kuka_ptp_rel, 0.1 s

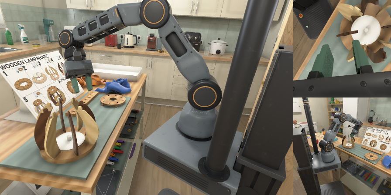R joints -24 32 84 20 88 37, 440 237 218, -48 16 -86, 32 95 0, 38. Torso joints 542. Base. Camera -100 600 466, 51 -76 -41, -81 -58 6

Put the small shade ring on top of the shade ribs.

PTP_REL {A1 1.82, A2 0.65, A3 -0.22, A4 -1.95, A5 -1.77, A6 -1.21}
GRIP(75.7)
